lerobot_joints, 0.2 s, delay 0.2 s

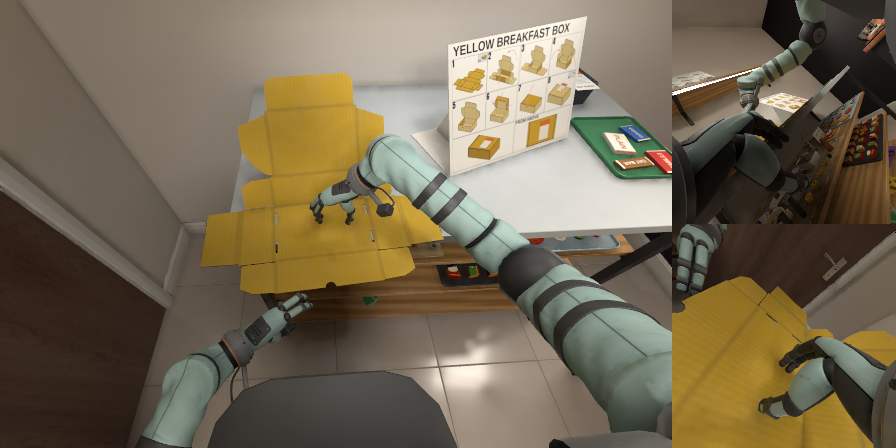R joints 47 24 -35 85 92 -88 -10, 492 -29 887, -1 0 -100, 17 99 0, 49, tips 13 8 105, 17 70 106, 3 70 105. L joints -22 12 -20 118 87 -40 -64, 301 53 825, 41 -53 -74, -49 56 -67, 50, tips 13 -8 105, 18 -70 106, 3 -71 105. Torso joints 284. Base. Camera 112 -5 1402, 58 -4 -81, -7 -100 1
{"right_j1.pos": 47.3, "right_j2.pos": 23.9, "right_j3.pos": -35.2, "right_j4.pos": 85.0, "right_j5.pos": 91.8, "right_j6.pos": -88.1, "right_j7.pos": -10.0, "right_grip.pos": 61, "right_thumb_x.pos": 12.9, "right_thumb_y.pos": 8.0, "right_thumb_z.pos": 104.5, "right_index_x.pos": 17.4, "right_index_y.pos": 70.0, "right_index_z.pos": 105.6, "right_middle_x.pos": 3.4, "right_middle_y.pos": 70.1, "right_middle_z.pos": 105.1, "left_j1.pos": -22.3, "left_j2.pos": 12.1, "left_j3.pos": -20.0, "left_j4.pos": 117.8, "left_j5.pos": 86.5, "left_j6.pos": -40.5, "left_j7.pos": -64.3, "left_grip.pos": 62, "left_thumb_x.pos": 12.6, "left_thumb_y.pos": -8.2, "left_thumb_z.pos": 104.7, "left_index_x.pos": 18.1, "left_index_y.pos": -70.5, "left_index_z.pos": 105.6, "left_middle_x.pos": 3.4, "left_middle_y.pos": -70.7, "left_middle_z.pos": 105.3, "t1.pos": 283.9, "forward.pos": 0.0, "left.pos": 0.0, "turn_left.pos": 0.0}

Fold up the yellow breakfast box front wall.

{"right_j1.pos": 47.2, "right_j2.pos": 23.8, "right_j3.pos": -35.2, "right_j4.pos": 84.9, "right_j5.pos": 91.8, "right_j6.pos": -88.1, "right_j7.pos": -10.1, "right_grip.pos": 62, "right_thumb_x.pos": 13.1, "right_thumb_y.pos": 7.7, "right_thumb_z.pos": 104.5, "right_index_x.pos": 17.4, "right_index_y.pos": 70.3, "right_index_z.pos": 105.6, "right_middle_x.pos": 3.4, "right_middle_y.pos": 70.3, "right_middle_z.pos": 105.1, "left_j1.pos": -21.9, "left_j2.pos": 11.8, "left_j3.pos": -21.6, "left_j4.pos": 117.9, "left_j5.pos": 78.0, "left_j6.pos": -36.6, "left_j7.pos": -60.8, "left_grip.pos": 62, "left_thumb_x.pos": 12.7, "left_thumb_y.pos": -8.0, "left_thumb_z.pos": 104.7, "left_index_x.pos": 18.1, "left_index_y.pos": -70.7, "left_index_z.pos": 105.6, "left_middle_x.pos": 3.4, "left_middle_y.pos": -70.8, "left_middle_z.pos": 105.3, "t1.pos": 284.3, "forward.pos": -0.2, "left.pos": 0.0, "turn_left.pos": 0.0}
